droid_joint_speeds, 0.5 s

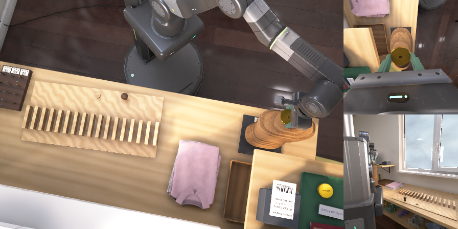R joints -7 47 39 0 95 143, 706 12 460, 0 0 -100, -69 72 0, 52. Torso joints 533. Base. Camera 623 -439 1478, -16 14 -98, 62 78 1

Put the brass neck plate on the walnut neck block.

[-0.04, 0.10, -0.18, 0.00, 0.08, 0.04, 0.61, 0.000, 0.000, 0.000, 0.000]
